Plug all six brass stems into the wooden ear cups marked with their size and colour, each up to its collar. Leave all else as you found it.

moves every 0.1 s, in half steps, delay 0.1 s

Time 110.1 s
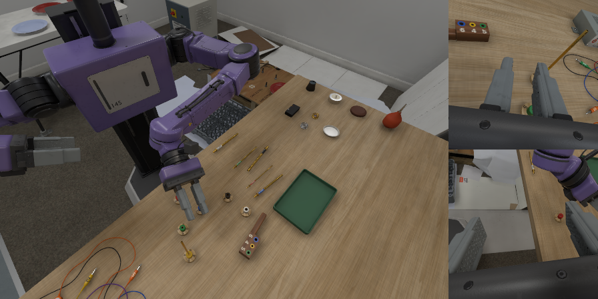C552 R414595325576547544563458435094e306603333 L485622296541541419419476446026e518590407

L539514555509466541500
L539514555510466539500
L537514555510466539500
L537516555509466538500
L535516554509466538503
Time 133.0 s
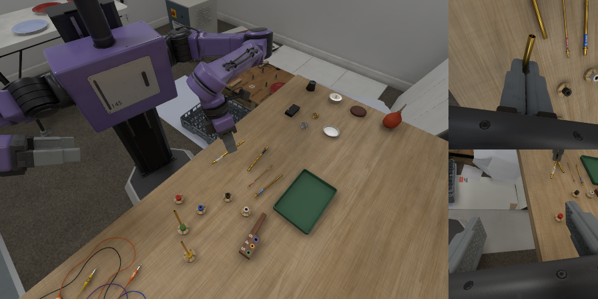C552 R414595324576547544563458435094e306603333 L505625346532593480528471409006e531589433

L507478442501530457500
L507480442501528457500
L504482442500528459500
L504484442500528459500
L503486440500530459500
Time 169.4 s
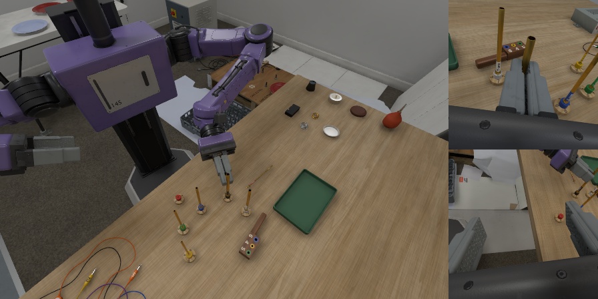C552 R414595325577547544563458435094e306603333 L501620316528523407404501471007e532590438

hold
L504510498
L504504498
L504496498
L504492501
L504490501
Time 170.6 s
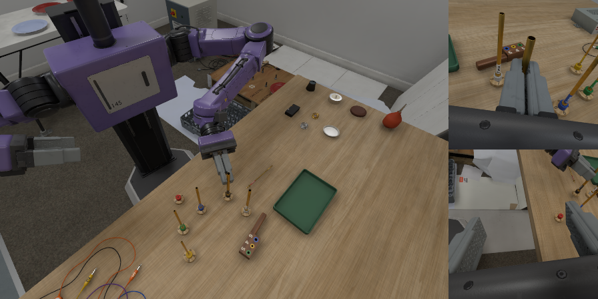C552 R414595324576547544563458435094e306603333 L501619316528525407404500471007e532589439

L501514501
L504512501500500500516
hold
hold
hold
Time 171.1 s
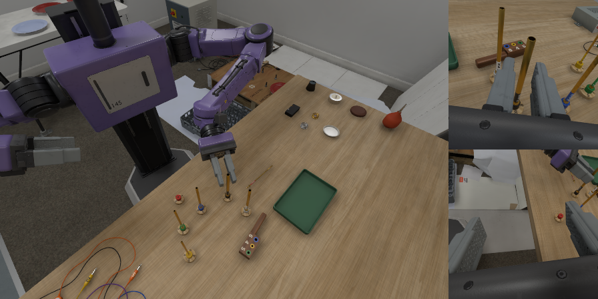C552 R414595325576547544563458435094e306603333 L501620316528525407404500471023e532589438

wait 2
L500502506
L498500514499498501500
L497498524500496503500
L499496534502494507500
L505498537503488514500
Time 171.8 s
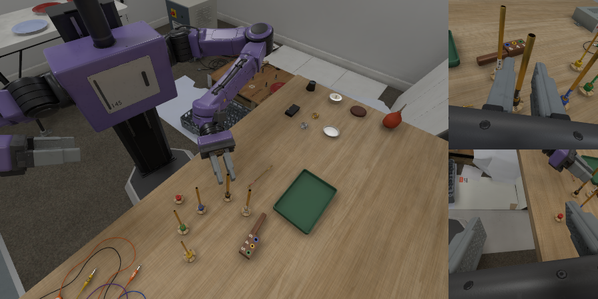C552 R414595324576547544563458435094e306603333 L501620318529525408405500470023e532589439

L511502532505482521500
L518506525507476528500
L525510517510472534500
L529512513510468536500
L530514511510468539503
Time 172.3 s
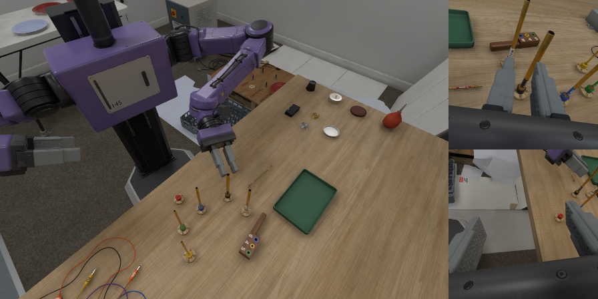C552 R414595325576547544563458435094e306603333 L503620323536534413411486457023e532588442

L530514511510466539500
L529516513510468539500
L529516513510466539500
L529516513512466538500
L527514511510466536500
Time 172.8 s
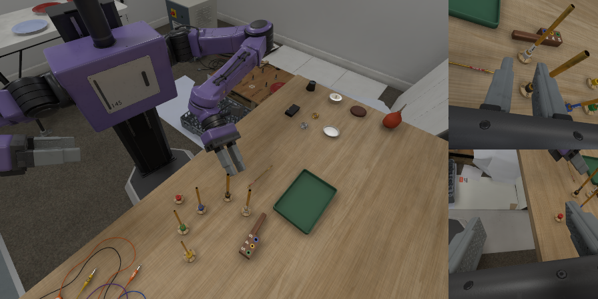C552 R414595325576547544563458435094e306603333 L508622325543550425429469437026e532587440

L526514513510468536500
L526514513509468538500
L526514513510468539500
L526514513510466539500
L525514512510468539500
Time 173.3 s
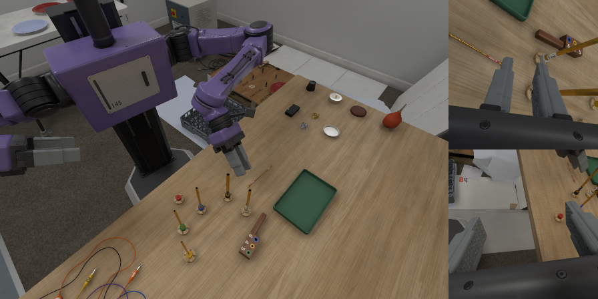C552 R414595325576547544563458435094e306603333 L513625327544566439454458422026e532587438

L523514513510468539500
L523514513510468539500
L523514513512466538500
L523514513512466538500
L522512512510468536500
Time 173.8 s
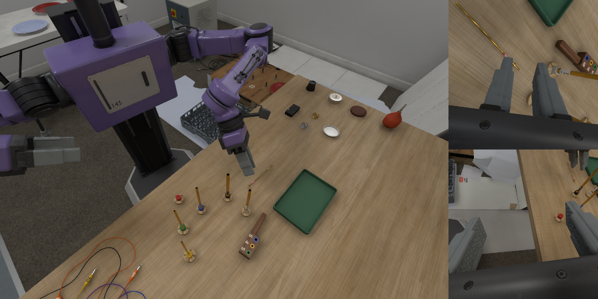C552 R414595325576547544563458435094e306603333 L518627329536581454484456411026e531587436

L522512512509468538500
L519512512509468538500
L520512513510466539500
L519512512510466539500
L520510510510468539500
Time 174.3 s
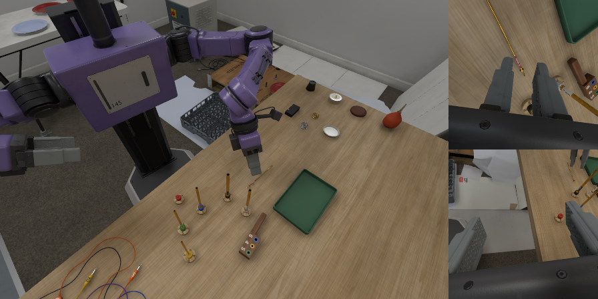C552 R414595325576547544563458435094e306603333 L521629332523591466515462409026e531589434

L519512509509468538500
L519512512509468538500
L519510512510468536500
L519510512512468538500
L519508509512468538500
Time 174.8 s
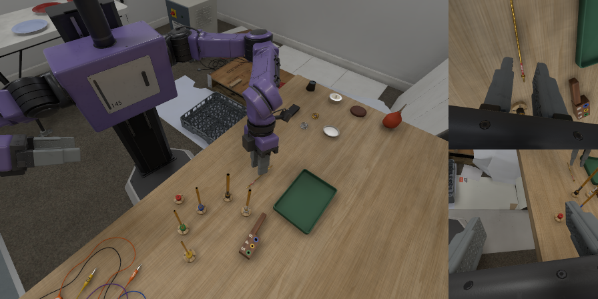C552 R414595325576547544563458435094e306603333 L525630333505597476543476413026e531590432

L517510508510468539500
L517508508509470535500
L515508508507472531500
L513506506505478524500
L509504505505484518500
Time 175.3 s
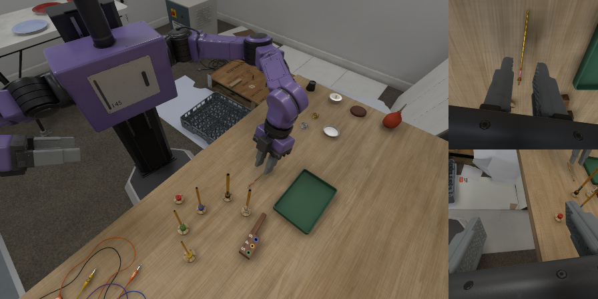C552 R414595324576547544563458435094e306603333 L528632335486597481564494423026e530592430

hold
hold
hold
hold
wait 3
L501504501
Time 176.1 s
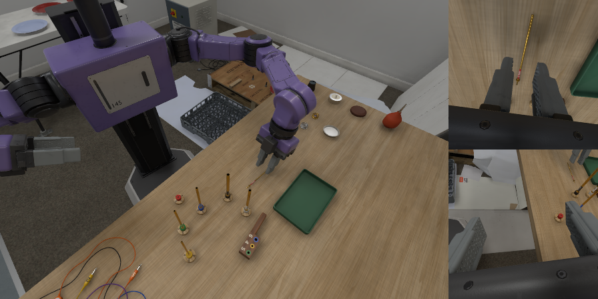C552 R414595325576547544563458435094e306603333 L528632335481597482568500427026e530593430

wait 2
L501510501
L501520501
L501532501
L501542501
L501542501
L501538501
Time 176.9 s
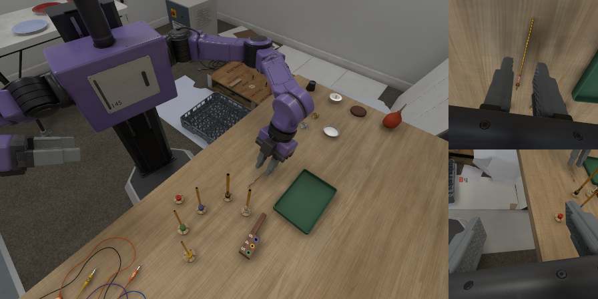C552 R414595325576547544563458435094e306603333 L528635335481597482568500427026e530595430

L501528501
L500520503
L501512501
hold
hold
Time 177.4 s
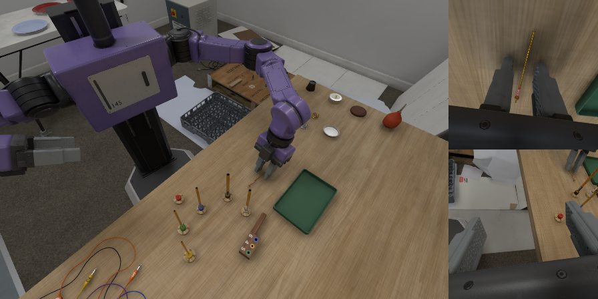C552 R414595325576547544563458435094e306603333 L528640335481597482568500427026e531597430

L501506501500500500474
hold
hold
hold
hold
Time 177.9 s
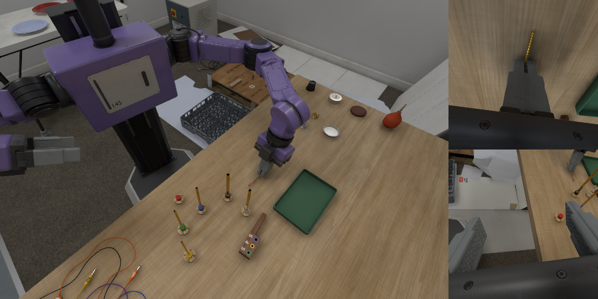C552 R414595325576547544563458435094e306603333 L528640336481597482568500427002e531597430

hold
L503498500
L501492499
L497478497500502497500
L491468498498506493500
L480462495496512483500
L470466494496520478500
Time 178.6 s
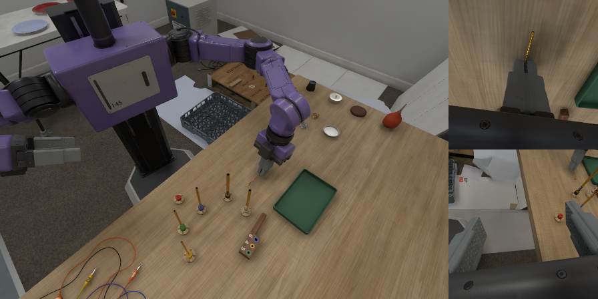C552 R414595325576547544563458435094e306603333 L527637335483597482567498426002e531596430

L463470490494524471500
L457478488494528465500
L453480487494530462500
L450482487493532461500e486476468
L448480485493532461500
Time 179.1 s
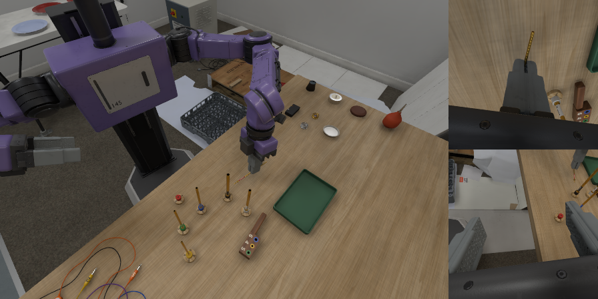C552 R414595325576547544563458435094e306603333 L519631333501598480551482416002e530591429

L450482484493532461500
L450480484493532461500
L450482484494532459500
L450480484494532459500
L450480484494532459500
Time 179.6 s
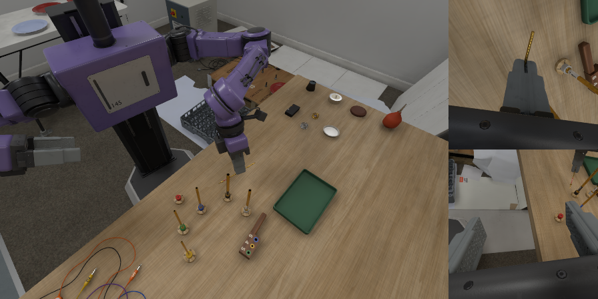C552 R414595325576547544563458435094e306602333 L509627329522594473525467409002e528586426

L450478484493532461500
L450478484493532461500
L447480484493532461500
L447480484493532461500
L445484483493532461500
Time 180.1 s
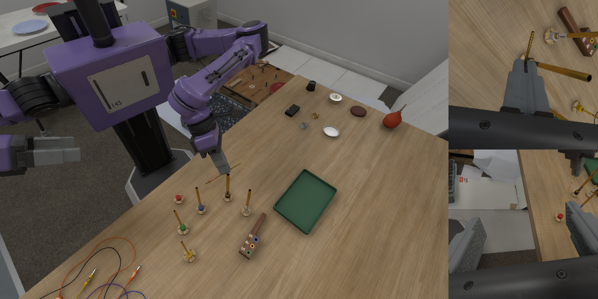C552 R414595325576547544563458435094e306602333 L499622326540583462495460408002e525580422

L445486483493532461500
L447488481493532461500
L445490483494532459500
L445492483494532459500
L445492483493532461500
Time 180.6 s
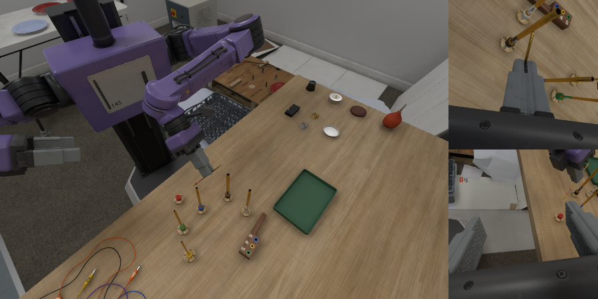C552 R414595325576547544563458435094e306602333 L487619322551569448464462415002e519573416

L445492483493532461500
L445490483493532461500
L443492483493532461500
L443492483493532461500
L441492482493532461500
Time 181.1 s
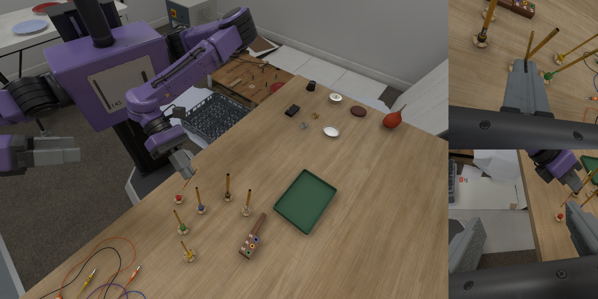C552 R414595325576547544563458435094e306602333 L476617318554552434438471427002e512567410

L443492483491532459500
L440490483491532459500
L441490484493532461500
L444492484494530462500
L450494487496528466500
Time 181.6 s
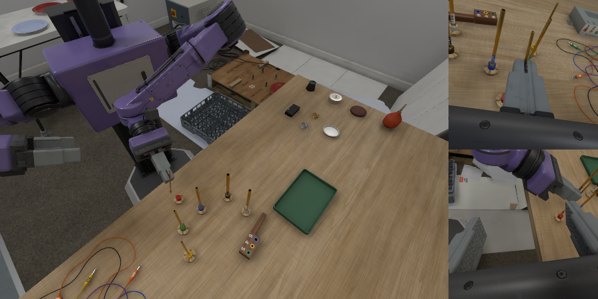C552 R414595325576547544563458435094e306602333 L464615315550533420418488444002e503562405

L463496490496520475500
L476496494496514483500
L489500498498508490500
hold
L501502501
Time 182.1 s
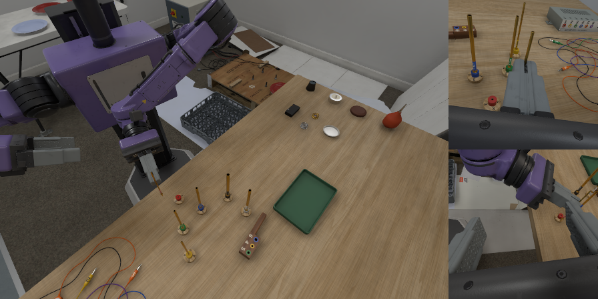C552 R414595325576547544563458435094e306602333 L457614313544524414411499454002e497559403

hold
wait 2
L509502502
L517504505
L531508507
L543510509
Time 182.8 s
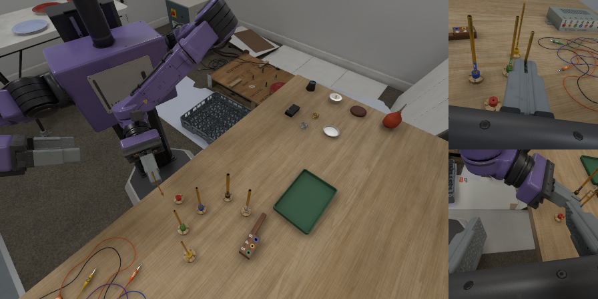C552 R414595324576547544563458435094e306602333 L458614313544524414411500455002e497559403

L549512509
L547514508
L536514505
L523512505
hold
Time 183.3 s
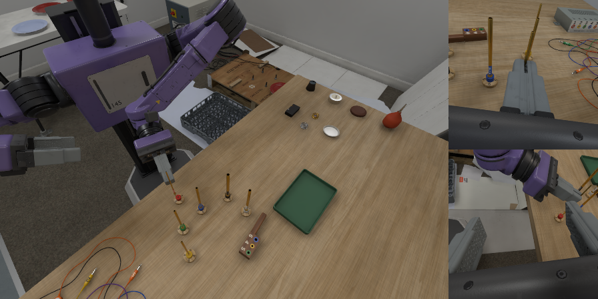C552 R415595325576547544563458435094e306602333 L466616314544524413411500455002e503560406

hold
hold
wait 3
L503504500
L503506500
L504512501
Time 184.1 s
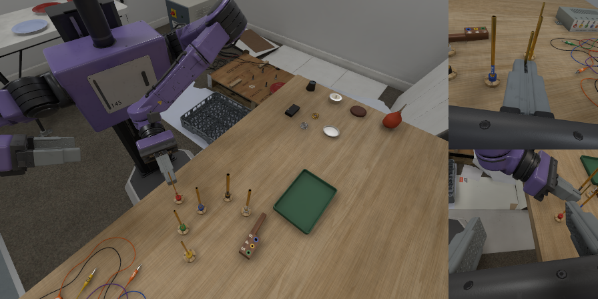C552 R414595325576547544563458435094e306602333 L466617314544524414411500455002e503561407

L503514503
L503516503
L503514503
L504514501
L504512501
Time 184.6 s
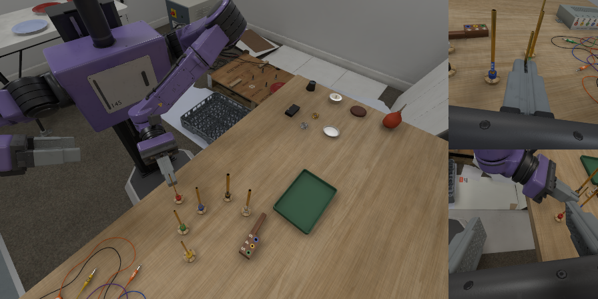C552 R414595325576547544563458435094e306602333 L466619314544524414411500455002e503561406

L504512501
hold
hold
hold
hold
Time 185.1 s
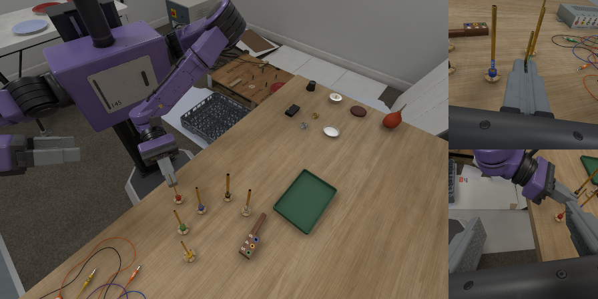C552 R414595325576547544563458435094e306602333 L466620315544524413411500455002e503562405

L503512500
L503518500
L503522500
L504526501
hold
hold
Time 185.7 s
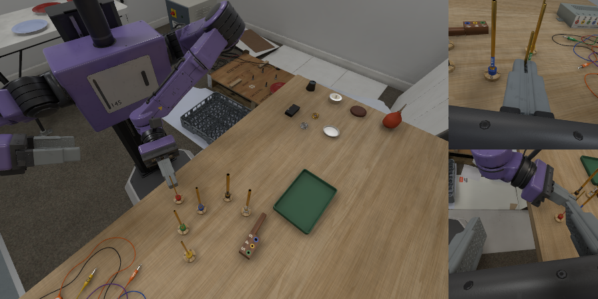C552 R414595325576547544563458435094e306602333 L466621314544523413411500454002e502562404

hold
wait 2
L504510501
L504502501
L504496501
L504490501
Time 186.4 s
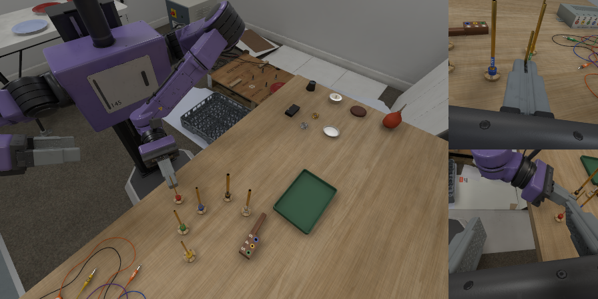C552 R414595325577547544563458435094e306602333 L466621314544523413411500454002e502563404

R504500501
hold
L501498501
hold
hold
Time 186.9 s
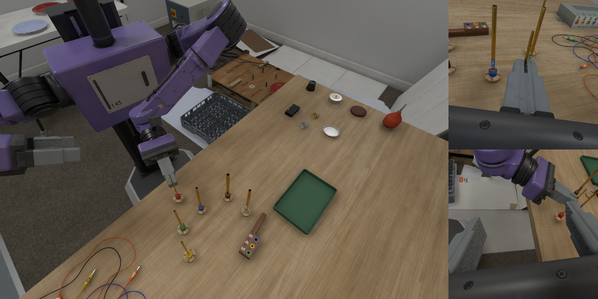C552 R414594325576547544563458435094e306602333 L466620314544524414411500455002e503562405

hold
hold
L504508501
L504512501
L504514501
L503512503500500500521
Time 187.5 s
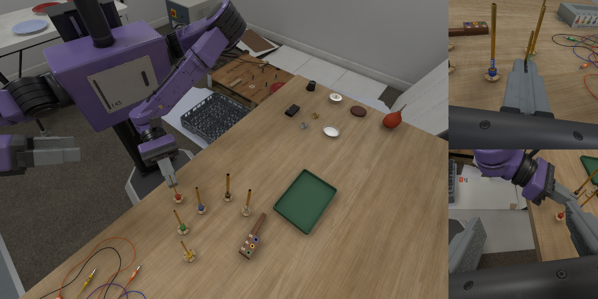C552 R414594325576547544563458435094e306602333 L466621314544524414411500454002e503562405

hold
hold
hold
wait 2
L500500506
L496496513500500500507
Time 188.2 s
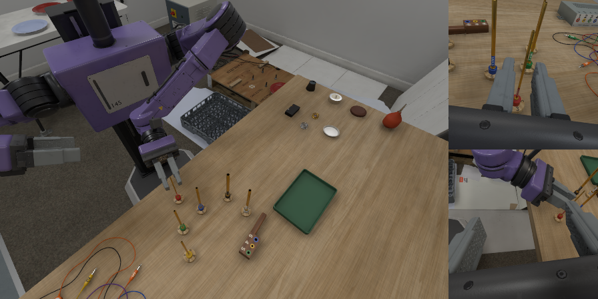C552 R414595324576547544563458435094e306602333 L466622315544524414411500454023e503563405

L489486530
L481474545500500500521
L473454562
L468434571499500499506e467446521
L465422574e467442530
